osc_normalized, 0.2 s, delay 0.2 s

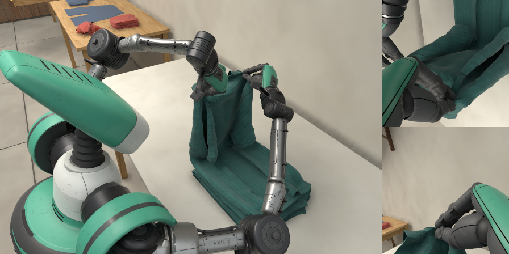R 661 53 343, 4 95 -31, 81 15 57, 0, tips 14 38 125, 21 50 125, 5 55 127, -13 47 122, -28 49 109. L 471 51 347, 2 75 -66, -80 40 44, 0, tips 14 -39 125, 21 -52 126, 6 -44 123, -13 -47 121, -28 -49 109. Base. Camera -4 -554 793, 46 65 -60, 80 -60 -4

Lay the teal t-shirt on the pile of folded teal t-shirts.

[0.002, -0.051, -0.018, 0.091, 0.002, 0.045, 0.99, 0.000, 0.000, 0.000, 0.000, 0.000, 0.000, 0.000, 0.000, 0.000, 0.000, 0.000, 0.000, 0.000, 0.000, 0.000, -0.005, -0.054, -0.019, 0.140, -0.016, -0.085, 1.00, 0.000, 0.000, 0.000, 0.000, 0.000, 0.000, 0.000, 0.000, 0.000, 0.000, 0.000, 0.000, 0.000, 0.000, 0.000, 0.000, 0.000, 0.000]
